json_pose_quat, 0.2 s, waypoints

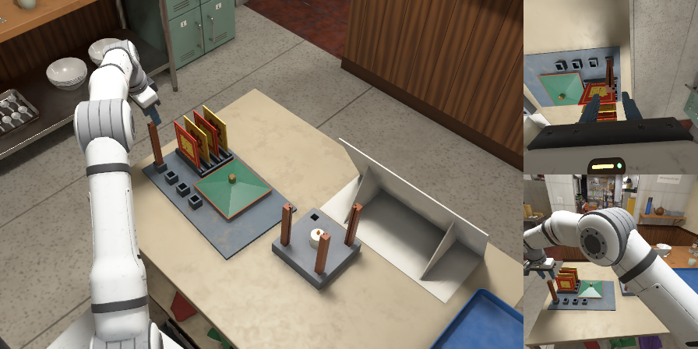R 590 478 228, 21 -5 -98, 22 98 0, 40. Base. Camera -85 -384 1207, 53 38 -76, 59 -81 1
{"arm": {"position": [0.590, 0.478, 0.228], "rotation": [0.106, 0.110, 0.988, -0.011], "gripper": 0.040}, "base": [0.000, 0.000, 0.000]}

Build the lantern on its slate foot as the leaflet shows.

{"arm": {"position": [0.590, 0.478, 0.221]}}
